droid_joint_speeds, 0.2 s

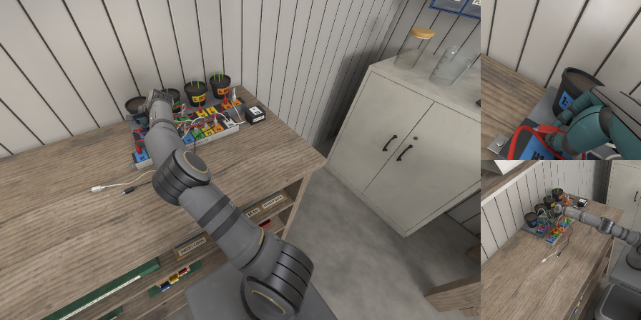R joints -29 58 -51 56 -104 -41 159, 720 117 61, 16 33 -93, 99 -7 15, 2, tips 12 28 105, 14 48 105, 5 37 57. Torso joints 480. Base. Head -30 49. Camera 8 119 570, 57 -34 -75, -51 -86 0

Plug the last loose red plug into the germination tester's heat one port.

[0.00, -0.01, -0.01, 0.00, -0.01, -0.01, 0.01, 1.00, 0.002, 0.015, -0.007, 0.003, -0.013, -0.008, 0.000, 0.000, 0.000, 0.000, 0.000, 0.000, 0.00, 0.00, 0.00]
